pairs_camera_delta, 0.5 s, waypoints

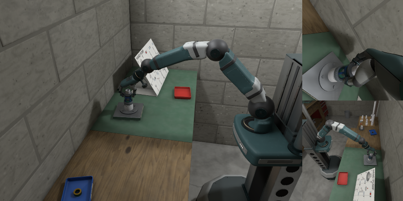R -134 -33 1376, -2 70 72, -100 -8 5, 45, tips 16 17 124, 21 76 125, 4 77 125. Base. Camera 1572, 0 -85 -52

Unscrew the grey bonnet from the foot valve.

position x=+2 y=+2 z=+0 rotation rx=+29.7 ry=-23.1 rz=-9.6 grip=+7 thumb thumb_x=+0 thumb_y=-4 thumb_z=+0 index index_x=+0 index_y=+5 index_z=+0 middle middle_x=+0 middle_y=+5 middle_z=+0 | base forward=+0 left=+0 turn_left=+0.0
